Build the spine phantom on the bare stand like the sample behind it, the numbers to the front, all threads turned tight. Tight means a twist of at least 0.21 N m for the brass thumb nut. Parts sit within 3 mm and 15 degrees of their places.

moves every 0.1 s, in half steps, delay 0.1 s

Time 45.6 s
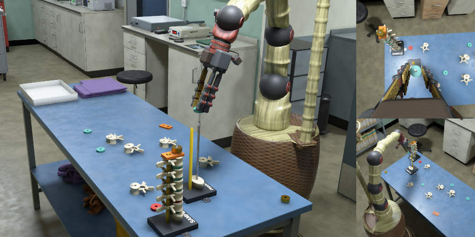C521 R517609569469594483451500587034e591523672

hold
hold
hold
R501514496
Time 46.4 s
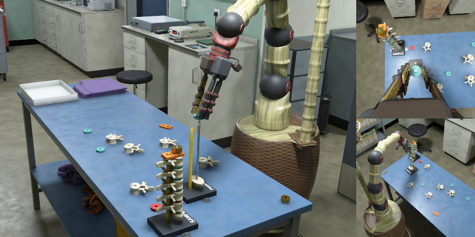C521 R517615568469593482451500587034e589524669

R503510503
R501510504
R500510502
hold
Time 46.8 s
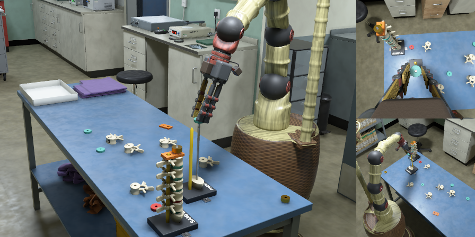C521 R518618568469593482450500587034e589524669

hold
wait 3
R503496503
R503496505
hold
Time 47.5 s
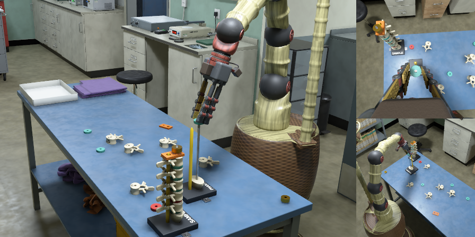C521 R517618568469593482450500587034e589524668

hold
hold
R503522503500500502500
R503548503499500502500
R503574503497500503500
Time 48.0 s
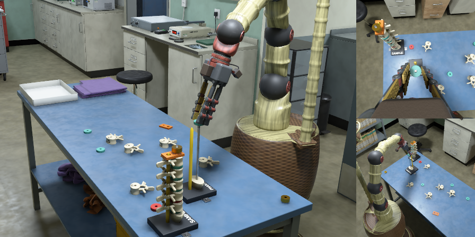C521 R518621568468593482450500587034e589524668

R503580503497500505500
R503584505497498505500
R503582503497498505500
R503582503497500503500
